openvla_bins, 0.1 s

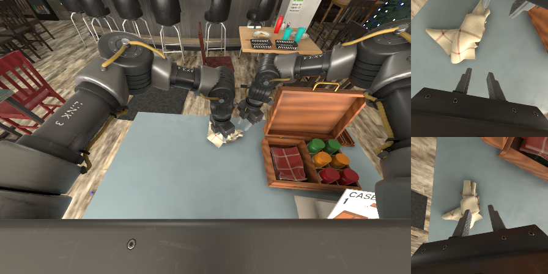R 188 -60 677, -6 55 83, 51 73 -45, 39. L 77 -6 640, 10 50 86, 54 69 -47, 35. Base. Head 0 54. Camera 662, 0 -58 -81

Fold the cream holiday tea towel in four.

130 127 137 131 128 125 92 127 129 136 125 123 125 75 128 128 128 128 128
